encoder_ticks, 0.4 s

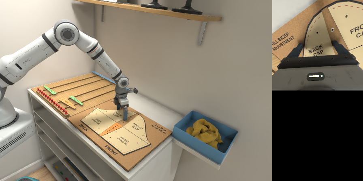R joints 44 48 91 0 37 0, 497 -427 29, 5 -5 -100, -69 -72 0, 110. Torso joints 516. Base. Camera -355 -787 665, 85 28 -45, 36 -93 10
2552,2594,3082,2048,2469,2043,110,516,0,0,2048

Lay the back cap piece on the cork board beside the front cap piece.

2539,2539,3114,2041,2497,2137,70,516,0,0,2048
